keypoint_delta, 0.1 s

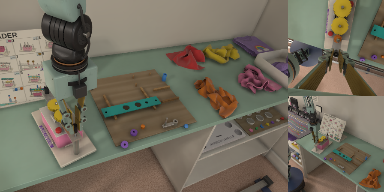R -139 609 512, 0 100 0, 79 0 61, 17. Base. Camera 780, 10 66 75, 99 -14 0

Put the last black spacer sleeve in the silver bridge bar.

R500520500513499510487499490 B500500500
